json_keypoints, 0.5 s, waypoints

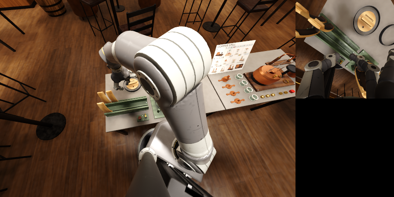R 256 518 303, 1 -1 -100, 97 -23 1, 28, tips 0 -27 175, 30 125 157, 0 25 178, -30 125 157. Base. Camera -7 185 917, 37 20 -91, 47 -88 0
{"arm": {"points": [254.5, 519.4, 422.9, 232.0, 523.8, 302.7, 279.2, 512.9, 303.2], "thumb": [0.0, -27.0, 175.5], "index": [30.3, 125.0, 156.6], "middle": [0.0, 24.7, 177.8], "ring": [-30.3, 124.5, 157.0]}, "base": [0.0, 0.0, 0.000]}

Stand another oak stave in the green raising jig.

{"arm": {"points": [185.6, 616.6, 412.9, 165.8, 604.2, 292.8, 206.2, 630.3, 293.1], "thumb": [0.0, -27.2, 175.4], "index": [30.3, 124.4, 157.3], "middle": [0.0, 24.8, 177.7], "ring": [-30.3, 124.6, 157.6]}, "base": [-0.2, 0.0, 0.000]}
